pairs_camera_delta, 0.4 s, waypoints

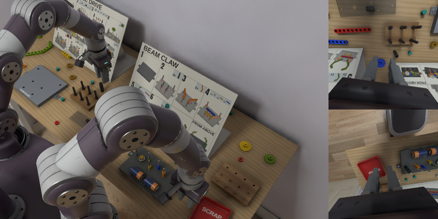R 66 260 912, -1 63 78, -77 -50 40, 23. L -246 -131 1257, 0 64 77, -63 -60 50, 30. Base. Camera 1029, 0 -63 -78

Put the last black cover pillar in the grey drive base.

R: position x=+0 y=+0 z=+0 rotation rx=-0.1 ry=+0.0 rz=+0.0 | L: position x=-26 y=-5 z=+59 rotation rx=+0.4 ry=-3.6 rz=-4.1 | base forward=+0 left=+0 turn_left=+0.0
